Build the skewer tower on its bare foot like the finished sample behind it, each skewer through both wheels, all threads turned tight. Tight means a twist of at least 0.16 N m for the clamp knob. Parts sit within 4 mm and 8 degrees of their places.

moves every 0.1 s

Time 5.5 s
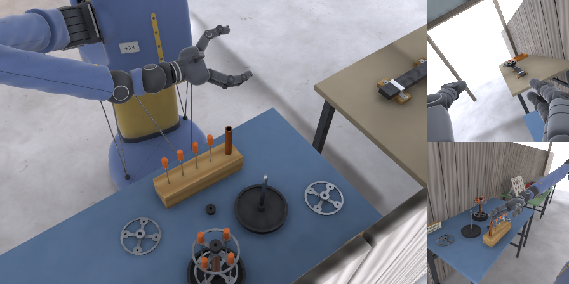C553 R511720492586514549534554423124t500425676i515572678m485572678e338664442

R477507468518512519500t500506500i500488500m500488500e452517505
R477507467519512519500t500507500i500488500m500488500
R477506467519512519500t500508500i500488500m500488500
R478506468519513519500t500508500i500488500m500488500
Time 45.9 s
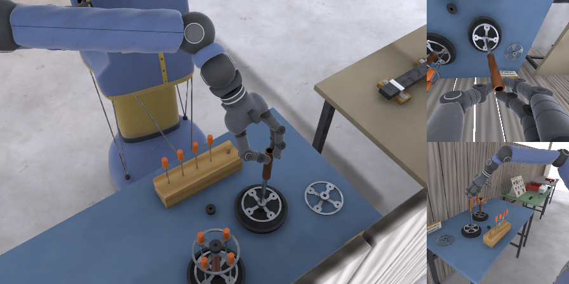C553 R532725408549584475574476563009t500480676i515518678m485506677e381652446

R501504502
R500504502
R500504502
R501504502
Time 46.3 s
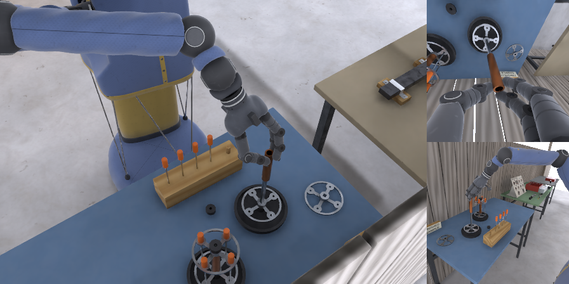C553 R532727408549584475574476563009t500480676i515518678m485506677e381653445

R501503502
hold
hold
hold
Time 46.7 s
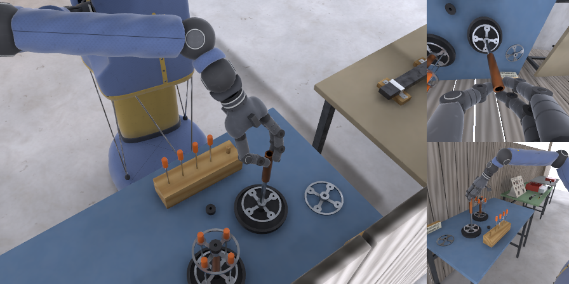C553 R532728409549584475574476563009t500480676i515518678m485506677e381653444

R501511501e501504497
R501525501
R501535501i500491497
R500537501
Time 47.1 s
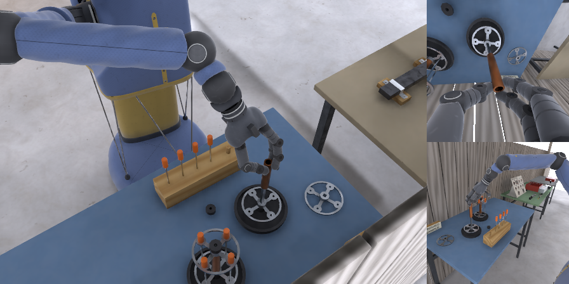C553 R533737408549584475574476563009t500480676i515518678m485506677e381656442

R500538502e502518487
R500537502e503517488
R500534502e503518488
R501529501e503517489
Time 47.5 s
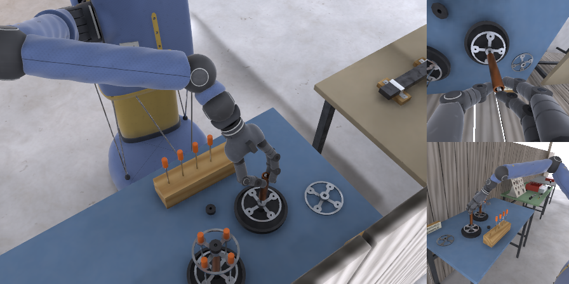C553 R532755408549584475574476563009t500480676i515518678m485506677e382663437

R501521501
R500512502
R500504501
R500501501
